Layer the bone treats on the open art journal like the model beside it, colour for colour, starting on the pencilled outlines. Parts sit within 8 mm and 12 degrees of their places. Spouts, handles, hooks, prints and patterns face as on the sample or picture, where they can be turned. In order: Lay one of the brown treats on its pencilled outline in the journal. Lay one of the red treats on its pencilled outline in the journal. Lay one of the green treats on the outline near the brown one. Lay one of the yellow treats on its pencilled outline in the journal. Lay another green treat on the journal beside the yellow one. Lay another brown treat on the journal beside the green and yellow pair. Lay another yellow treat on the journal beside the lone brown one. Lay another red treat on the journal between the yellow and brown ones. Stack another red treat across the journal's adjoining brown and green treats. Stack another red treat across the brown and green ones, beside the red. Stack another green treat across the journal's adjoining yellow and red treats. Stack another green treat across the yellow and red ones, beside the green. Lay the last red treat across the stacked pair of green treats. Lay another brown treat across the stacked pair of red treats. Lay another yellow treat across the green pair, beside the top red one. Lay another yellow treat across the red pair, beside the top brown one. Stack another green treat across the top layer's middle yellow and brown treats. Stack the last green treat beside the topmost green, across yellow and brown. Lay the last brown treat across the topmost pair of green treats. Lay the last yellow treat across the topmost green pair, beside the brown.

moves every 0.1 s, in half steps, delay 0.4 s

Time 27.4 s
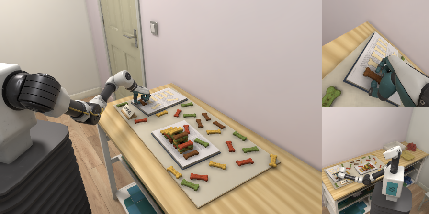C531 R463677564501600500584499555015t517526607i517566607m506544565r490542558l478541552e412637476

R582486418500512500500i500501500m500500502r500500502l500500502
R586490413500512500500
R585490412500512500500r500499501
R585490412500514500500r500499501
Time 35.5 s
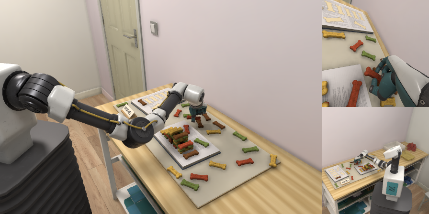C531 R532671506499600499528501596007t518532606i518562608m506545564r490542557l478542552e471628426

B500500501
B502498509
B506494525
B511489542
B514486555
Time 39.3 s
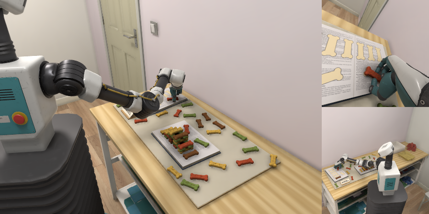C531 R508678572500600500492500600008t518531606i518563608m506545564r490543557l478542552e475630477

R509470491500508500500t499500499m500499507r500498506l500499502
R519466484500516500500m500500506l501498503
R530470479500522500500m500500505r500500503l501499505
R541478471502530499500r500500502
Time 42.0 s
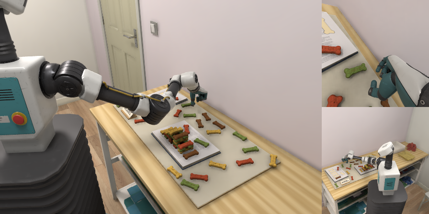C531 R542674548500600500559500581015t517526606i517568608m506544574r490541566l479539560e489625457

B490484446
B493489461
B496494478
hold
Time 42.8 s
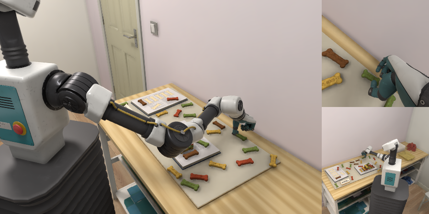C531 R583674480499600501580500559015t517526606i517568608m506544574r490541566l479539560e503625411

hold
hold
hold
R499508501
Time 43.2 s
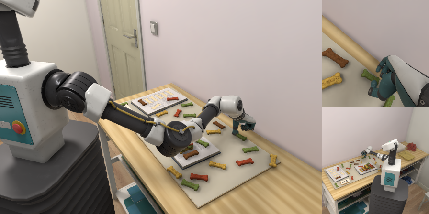C531 R582674481500600500581500559015t517526606i517568608m506544574r490541566l479539560e503625411

R500522503
R500532503
R499532501
R499524499
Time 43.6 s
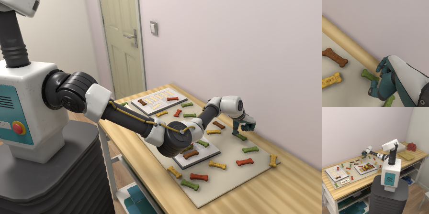C531 R583674481500600500581500559015t517526606i517568608m506544574r490541566l479539560e503625411

R496516499
R497504497
hold
hold
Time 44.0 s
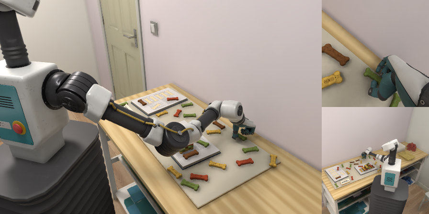C531 R583681482499600500581500559015t517526606i517568608m506544574r490541566l479539560e501628415

Rt500505501i500496501
hold
Rt500504500
Ri500495500
Rt500502500i501495500
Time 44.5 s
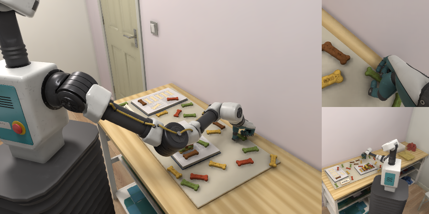C531 R583682482500600500581500559015t517526606i517568607m506544574r490541566l479539560e501629416

Rt500498500i501495500
Rt500499499i500499499r500500499
Rt500502498i500498498m500500498r500500497l500500498
Ri500498499m500500497l501500497
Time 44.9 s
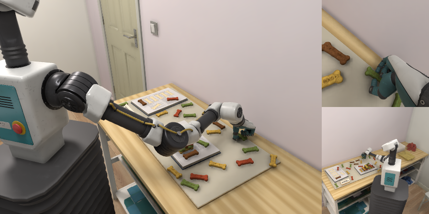C531 R583682482500600500581500559009t517531606i517565608m506544574r490541566l479539560e501629416

Rt501503499m500500497r500500497
Ri501497500m500500497r500500497l501500497
Rm500500497
Rt500502500i500496500m500500497r500500497l500500498
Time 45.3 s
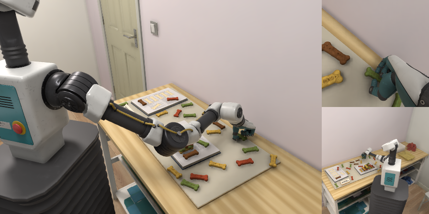C531 R583682482500600500581500559008t517530606i518563607m506544573r490541565l479539559e501629416

Rm500500497r500500497l500501498
R496496499499500499500t500503499i500496499m500500497
R496494499r499501498
R494490500i501496499m500501498l500501499
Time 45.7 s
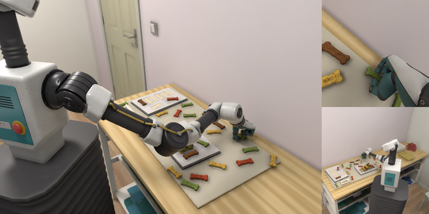C531 R583682481500600500581500559007t518531605i518563607m506544569r490541561l479539556e501629416

R490484502500498500500
R482476508500492500500
R469472518500484500500
R453470532500476500500
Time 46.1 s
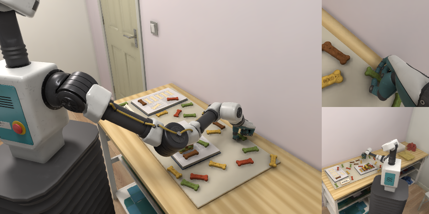C531 R583682482500600500581500559007t518531606i518563607m506544566r490541559l479540554e501629416

R437472543500468500500
R428476550500462500500
R425482553500458500500
R422486556499458501500
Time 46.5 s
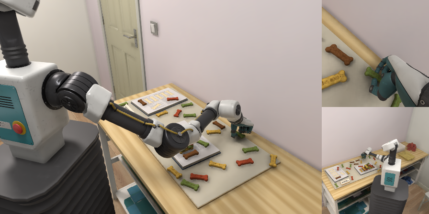C531 R580679483500600500577500563007t518531606i518562608m506545564r490541558l479541553e501628413

R421488557499458501500
R419488556501458501500
R421490554501458501500
R422490553500458500500
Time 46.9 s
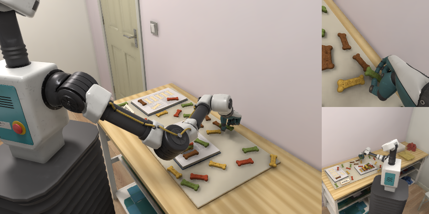C531 R568675493501600500560500580007t518531606i518562608m506545564r490541558l479541553e501629411

R422490556499458501500
R422488556500458500500
R422490556501458501500
R422492553500460500500
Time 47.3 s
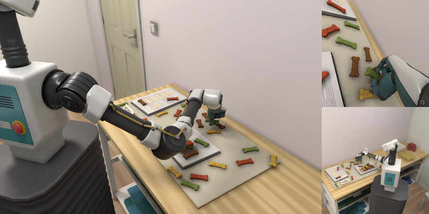C531 R553674504501600500535500594007t518531606i518562608m506545564r490541558l479541553e498632416

R421492554499460501500
R421492554499458501500
R422494556500458500500
R422494556500458500500
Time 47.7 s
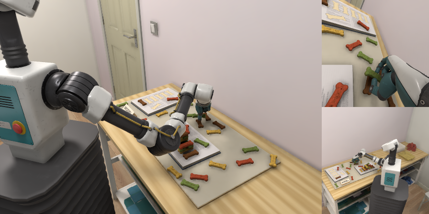C531 R538672515501600500507500600007t518531606i518562608m506545564r490541558l479541553e494637425

R421496554500458500500
R422496553501458501500
R422496553501460501500
R424496554500460500500
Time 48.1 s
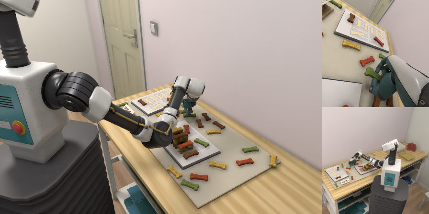C531 R523672526500600499479501598007t518531606i518562608m506545564r490541558l479541553e487640438

R422498556500458500500
R421500554500458500500
R422500553500458500500
R430500547500464500500
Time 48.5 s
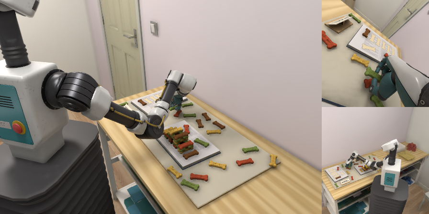C531 R508672537500600500452500588007t518531606i518562608m506545564r490541558l479541553e479639452

R440498540500468500500
R457498528500478500500t500503500i500495498r500501499l500501499
R471496519500484500500
R485496507
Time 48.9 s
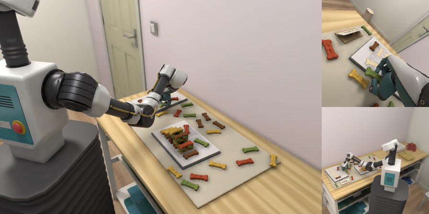C531 R493672548500600500430500571007t518531606i518562608m506545564r490541558l479541553e470634467

hold
hold
hold
R500506500
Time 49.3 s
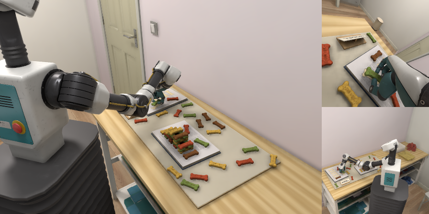C531 R484673554500600500419500558007t518531607i518562608m506545564r490542557l478541552e465628475

R500516500
R500522500
R499522499501500499500
R499516499
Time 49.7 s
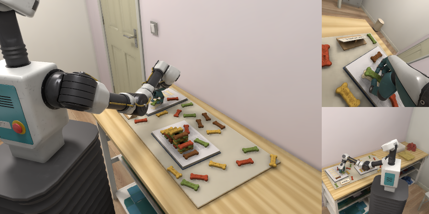C531 R483673555500600500418500557007t518531607i518562608m506545564r490542557l478542552e465628476

R497510497
R499502499
hold
hold
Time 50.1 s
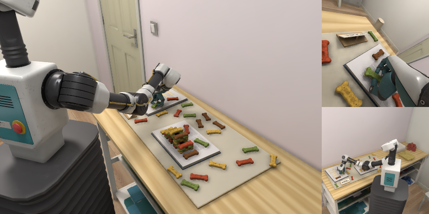C531 R484677555500600500418500557007t518531607i518562608m506545564r490542557l478542552e465627476

R497496497t500503499i500497499
Rt500501500i500499500
R497494497499500501500t500499500i500501500
R499492499t500496501i500503500
R499490499500500500500t500494501i500505499
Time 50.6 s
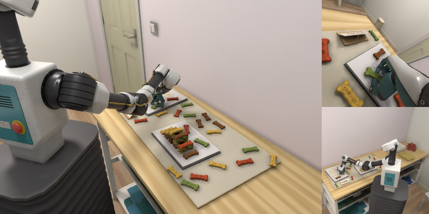C531 R484678555500600500418500557007t518531607i518562608m506545564r490542557l478542552e464627476

R500486497t499495500i499505499m500499504r500499504l500500502
R505478489500504500500t499498499i499503500m500500506l501498505
R516468480500508500500t500501499m500500506l500499504
R536466462500514500500t500501499m500500505r500500502
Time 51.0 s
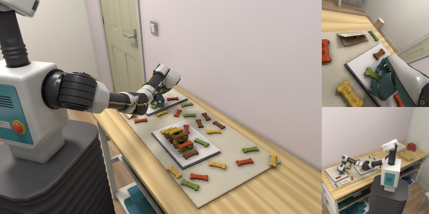C531 R484678555500600499418500557011t518528608i518564608m506545564r490542557l478542552e465627476

R554470449500520500500m500499504r500500502l500500502
R573478432500528500500r500500502
R583484424500532500500r500500502
R588490419500534500500r500500502l500500501
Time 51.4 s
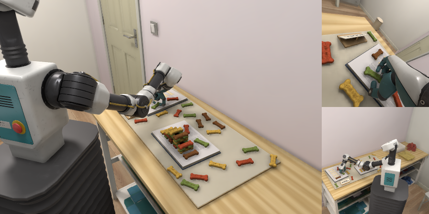C531 R486674553500600500420500560016t517525607i517568608m506544571r490541561l478540556e466629474

R590492417500534500500r500500502
R590496417500534500500
R588496419500534500500r500499501
R588498419500536500500r500499501l501499501
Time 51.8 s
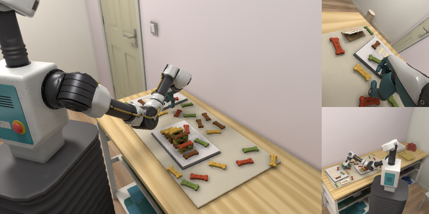C531 R501670540500600500433500574015t517526606i517568608m506543574r490541564l478540558e475636461

R588500419500534500500
R590504417500534500500
R588506419500534500500
R588508419499534499500
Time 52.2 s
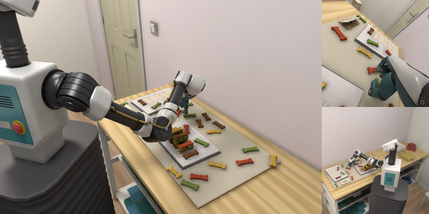C531 R519670524500600500452500587015t517526606i517568608m506543574r490541566l478540558e487637442

R586510421500534497500
R579510426501530499500
R566510436500526500500
R547506454500520500500
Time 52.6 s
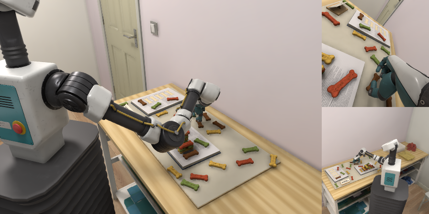C531 R537672508499600500473500596015t517526606i517568608m506543574r490540566l479539559e498632423

R530502471499512499500
R514500486
R503496494500502500500
hold
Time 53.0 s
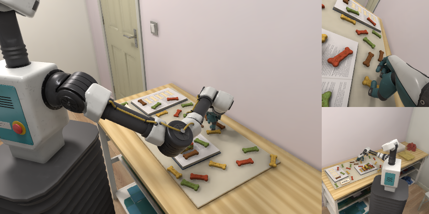C531 R552674494499600500493500600015t517526606i517568608m506543574r490540566l479539559e504624410

hold
hold
hold
R497510500500500497500
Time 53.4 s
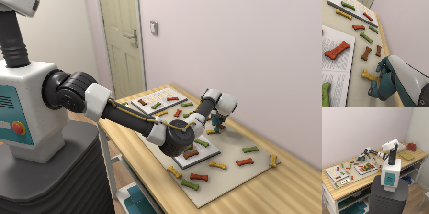C531 R555675492499600500497500600015t517526606i517568608m506543574r490540566l479539559e505622408

R497524500
R497532500
R497530500
R497522500
R499514499
R499504499
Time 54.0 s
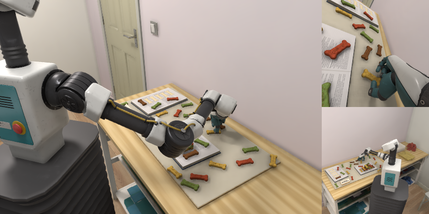C531 R555677492500600500497500600015t517526606i517568608m506543574r490540566l479539559e504623408

hold
Ri500501501
hold
hold
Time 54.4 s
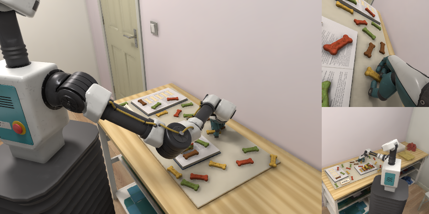C531 R555682492501600500497500600015t517526606i517567607m506543574r490540566l479539559e503626410

Rt500505500i500496501
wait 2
Ri500496500
Rt500502500i500496500
Rt500498500
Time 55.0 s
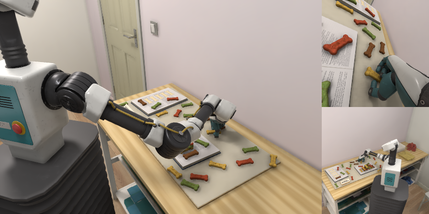C531 R555682492501600500497500600012t517528606i517567607m506543574r490540566l479539559e503626411

Ri500500501
Rt500500499i500498500r500500499
Rt501504499i501497499m500500497r500500497l500500497
Rl501500497
Rm500500497r500500497
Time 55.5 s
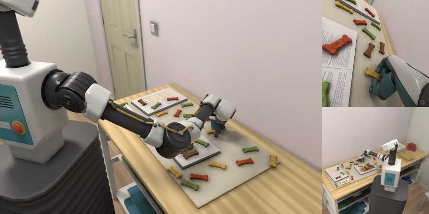C531 R555682492501600500497500600009t517530606i518564607m506543574r490540566l479539559e503626411

R496502496i500497500m500500497r500500497l501501498
Rm500500497l500500498
Rm500500497r500500497l500500498
Ri501496499m500500497l500500498
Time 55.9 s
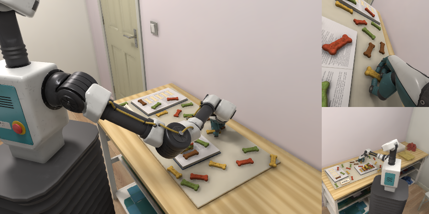C531 R555682492501600500497500600007t518532606i518564607m506543571r490540563l479539557e503626411

Rm500500497r500501498
R497498494499500501500m500501498l500501499
R496494496r500501499l500501499
R496490496t500502499m500501499r500501499
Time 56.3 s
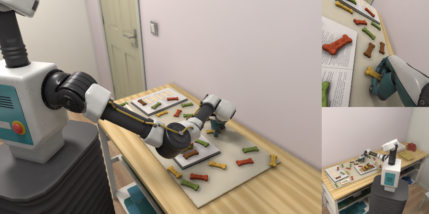C531 R555682492501600500497500600007t518532606i518564607m506543567r490540560l479540554e503626411

R496484499t500503499l500501499
R497472503500504500500r499501499
R496464510500510500500
R493462521500518500500
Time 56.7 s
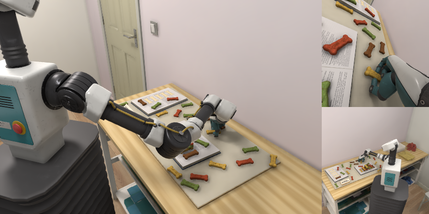C531 R555682492500600500497500600007t518531606i518563607m506544565r490541559l478541553e503626411

R491466530500526500500
R488472538500534500500
R487478546500540500500
R486482550500544500500
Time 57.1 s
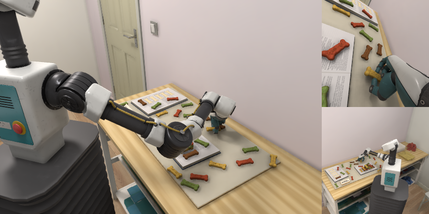C531 R555678493500600500501500600007t518532606i518563607m506545564r490542558l478541552e504624409

R486484550500544500500
R486488547500544497500
R487490546500542497500
R487490548500542497500
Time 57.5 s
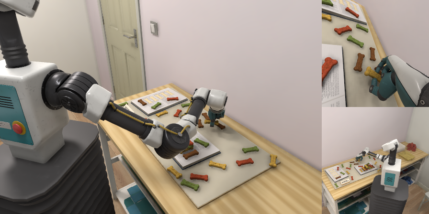C531 R553673501499600499525501597007t518532606i518563607m506545564r490542558l478541552e501628412

R487490548500542500500
R486492547500544500500
R487494546499544499500
R488496547500544497500
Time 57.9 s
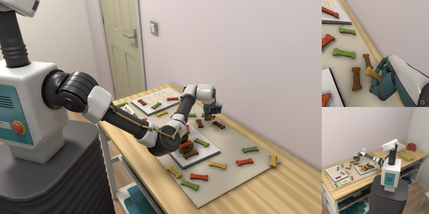C531 R551671511500600500552500586007t518532606i518563607m506545564r489542558l478541552e494636423

R488498547500542497500
R488498541499538499500
R488498536499532499500
R491498527500524500500
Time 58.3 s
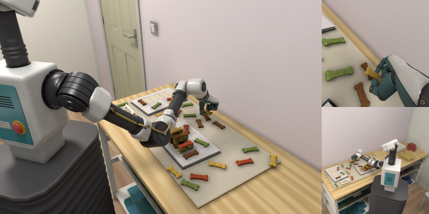C531 R549671520499600499574501567007t518532606i518563607m506545564r489542558l478541552e486640439

R493498516501516499500
R496496507
hold
hold
